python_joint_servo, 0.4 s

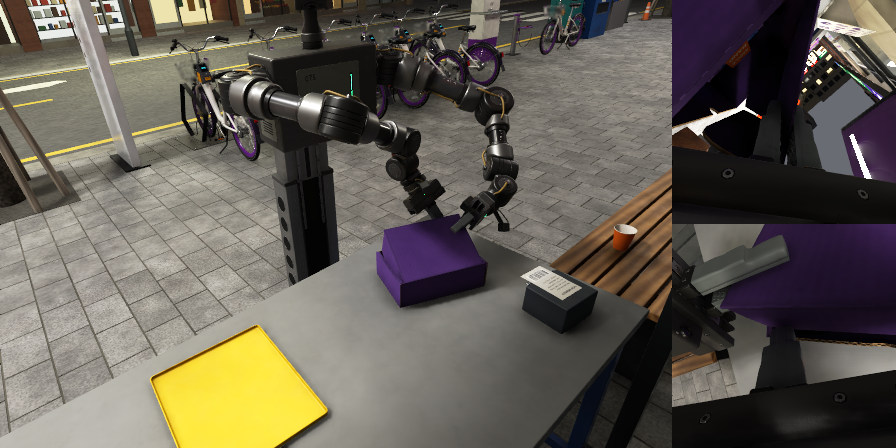R joints 89 -13 -117 94 -54 -39 19, 497 131 121, 52 29 -80, 0 -94 -34, 0. L joints 67 41 -110 81 8 39 1, 558 117 135, 9 -97 -23, 51 -16 85, 8. Torso joints 788. Base. Camera 1250 -659 747, -75 43 -50, 53 84 -7
right.servo_j([1.545, -0.230, -2.042, 1.643, -0.944, -0.683, 0.332])
right.gripper.move(0.000)
left.servo_j([1.166, 0.709, -1.912, 1.413, 0.147, 0.679, 0.021])
left.gripper.move(0.008)
torso.move(0.788)
base.move(0.000, 0.000, 0.000)

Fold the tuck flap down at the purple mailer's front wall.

right.servo_j([1.502, -0.217, -2.035, 1.618, -0.933, -0.703, 0.286])
left.servo_j([1.106, 0.709, -1.908, 1.393, 0.234, 0.698, -0.092])
left.gripper.move(0.000)
torso.move(0.787)
